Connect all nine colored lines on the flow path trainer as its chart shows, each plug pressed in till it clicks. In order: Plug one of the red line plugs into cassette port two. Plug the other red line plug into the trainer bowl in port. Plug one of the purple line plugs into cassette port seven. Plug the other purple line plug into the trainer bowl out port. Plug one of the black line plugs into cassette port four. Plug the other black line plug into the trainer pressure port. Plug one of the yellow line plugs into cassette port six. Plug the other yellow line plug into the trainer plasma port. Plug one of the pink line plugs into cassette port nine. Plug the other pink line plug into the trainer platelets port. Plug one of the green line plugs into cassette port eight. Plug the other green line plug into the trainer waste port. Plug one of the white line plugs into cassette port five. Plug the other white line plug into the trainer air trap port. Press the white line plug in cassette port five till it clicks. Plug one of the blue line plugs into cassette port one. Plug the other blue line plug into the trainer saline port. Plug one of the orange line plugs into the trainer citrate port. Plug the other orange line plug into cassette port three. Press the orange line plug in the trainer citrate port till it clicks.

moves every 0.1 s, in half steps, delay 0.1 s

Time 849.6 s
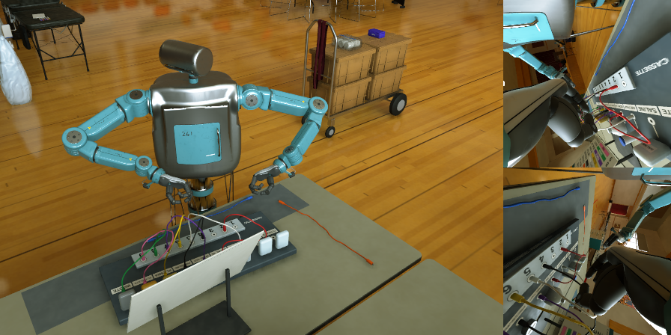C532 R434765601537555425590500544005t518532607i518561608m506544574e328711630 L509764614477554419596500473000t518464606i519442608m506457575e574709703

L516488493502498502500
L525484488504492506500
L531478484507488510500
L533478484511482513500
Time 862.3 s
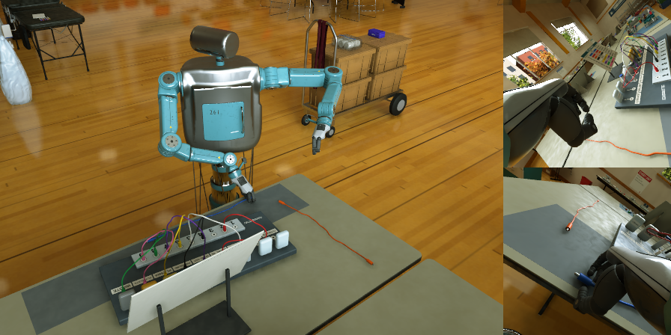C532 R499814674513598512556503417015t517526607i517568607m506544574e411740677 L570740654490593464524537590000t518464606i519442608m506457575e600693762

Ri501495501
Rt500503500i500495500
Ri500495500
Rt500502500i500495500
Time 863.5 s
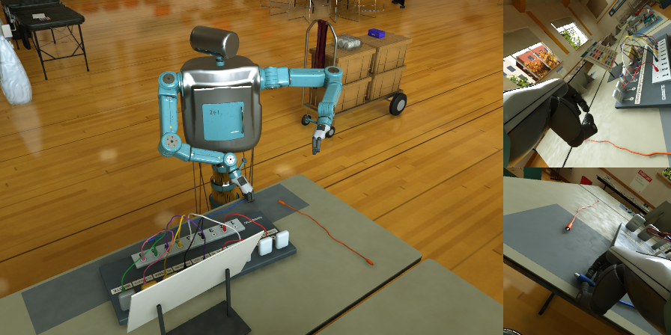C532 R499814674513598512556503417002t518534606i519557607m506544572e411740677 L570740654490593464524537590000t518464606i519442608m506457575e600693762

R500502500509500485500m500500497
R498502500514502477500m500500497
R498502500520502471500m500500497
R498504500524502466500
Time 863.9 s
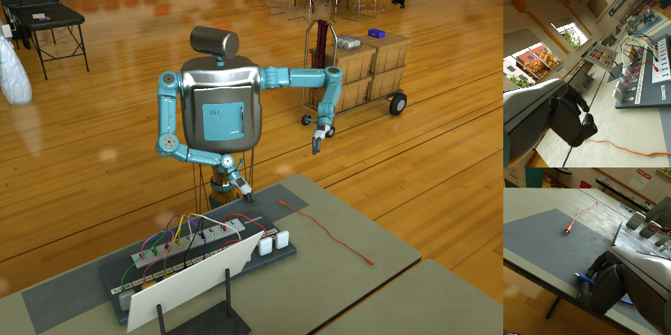C532 R499814675522596519556503417001t518534606i519557607m506544568e406741677 L570740654490593464524537590000t518464606i519442608m506457575e600694762

R498504498524502464500m500500497
R498504498524502464500
R498504500522502466500
R500504500522502466500m500501498
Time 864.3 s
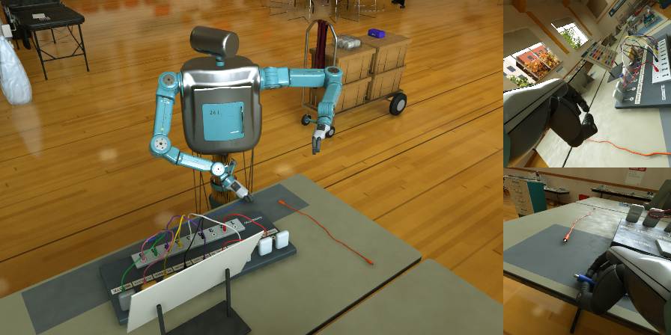C532 R499814675544583534556504417001t518534606i519557607m506544565e398744681 L570740654490593464524537590000t518464606i519442608m506457575e600694762

R500504500522502468500
R498504500515500479500
R498502500505500492500
R500504500
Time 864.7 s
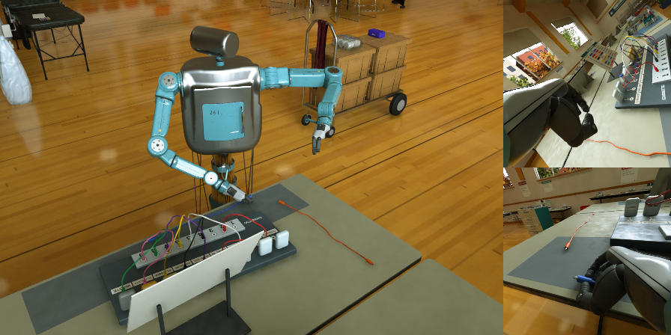C532 R500813675560567544556503418002t518534606i519557607m506545563e395747684 L570740654490593464524537590000t518464606i519442608m506457575e600694762

hold
hold
hold
hold
hold
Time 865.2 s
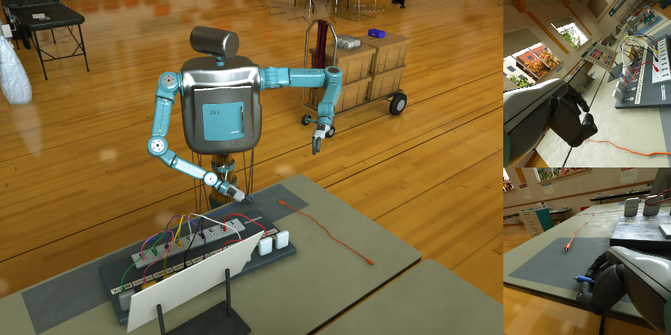C532 R500813675560567544556503417002t518534606i519557607m506545563e395747685 L570740654490593464524537590000t518464606i519442608m506457575e600694762

hold
hold
R498502500t501505497i501493497
R500498500t502510495i502489494m500500501
R500488500t502512494i502487493
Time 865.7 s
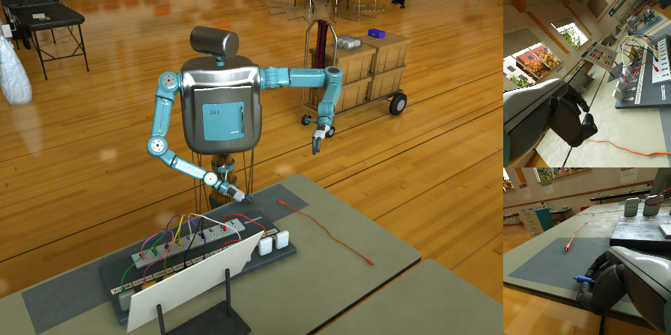C532 R500813675560567544556503417002t518534606i519557607m506545563e395747685 L570740654490593464524537590000t518464606i519442608m506457575e600694762

R500476500t501514493
R500456500t501510496i500490495m500500499
R500434500t501506498i500494498
R502412500i499494497e477454463
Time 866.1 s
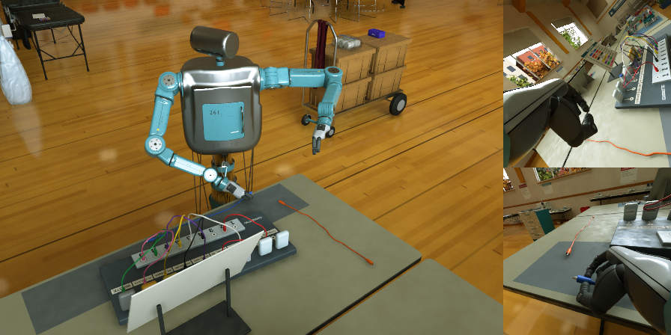C532 R500806675560567544556503417001t518534606i521556607m506545563e393745683 L570740654490593464524537590000t518464606i519442608m506457575e600694762

R502398498498500500500t501508497i499492496e479444459
R504388494494498498500t501509496i501491495
R506386494490496499500t502511494i502490494
R507386491482496497500t502512493i502489493
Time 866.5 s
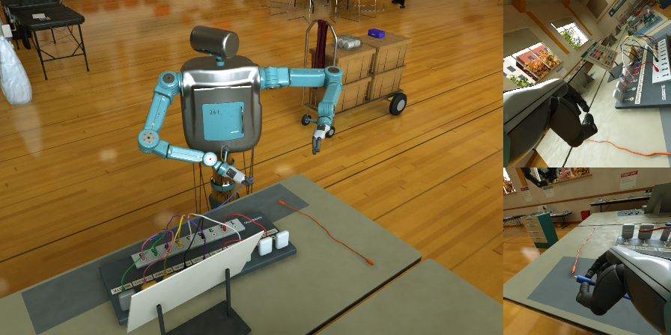C532 R500788675560568542556501417002t518534607i519556608m506545562e388735675 L570740654490593464524537590000t518464606i519442608m506457575e600693762

R509386491478496496500t502514493i503488493e494448470
R509386491474494496500i502487492
R509386491472494496500t501512494i502488493
R511386489472494496500t501511495i502489494
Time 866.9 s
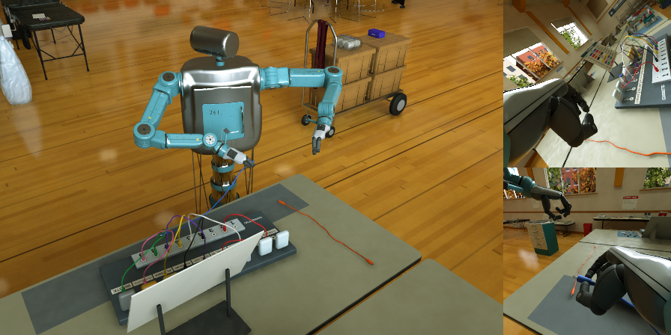C532 R502761672561573531559485421001t518534606i519556607m506545562e386723669 L570740654490593464524537590000t518464606i519442608m506457575e600694762

R511388487472494496500t501507497i500493496e510432473
R517390481472494496500t502506497e514422473
R522392474472494496500
R528396468472494496500i500494497
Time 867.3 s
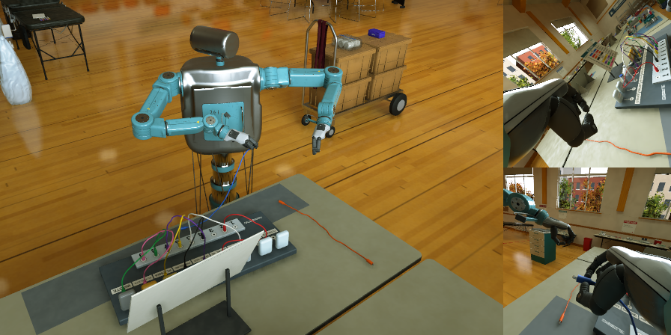C532 R505737668562576518561467428002t518534606i520556608m506545562e388710663 L570740654490593464524537590000t518464606i519442608m506457575e600693762

R527400460472494496500
R515410459472494496500e505428492
R495420458472496496500
R463438458472496496500
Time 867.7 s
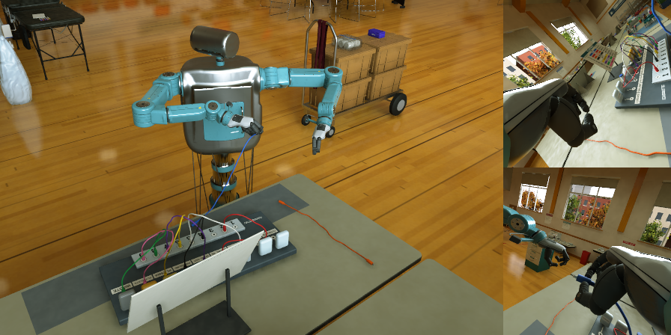C532 R509717660564577505563452439002t519534606i519556608m506545562e391694660 L570740654490593464524537590000t518464606i519442608m506457575e600693762

R435452458472494496500
R413466460470494496500
R401474459470496496500
R397478461472494496500t500507497i501493496
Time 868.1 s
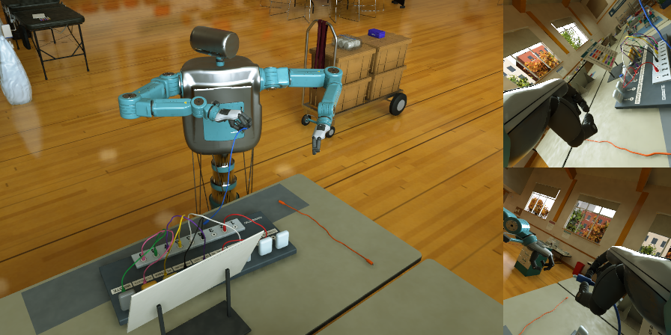C532 R498708652566575493563440452002t519534606i519556608m506545562e378687664 L570740654490593464524537590000t518464606i519442608m506457575e600694762

R397478461474494496500t500508496i501492495
R397478459474494498500t500510495i501490494
R403480461476496498500t501511495i502489494
R440486476486498497500t501513493i502488493
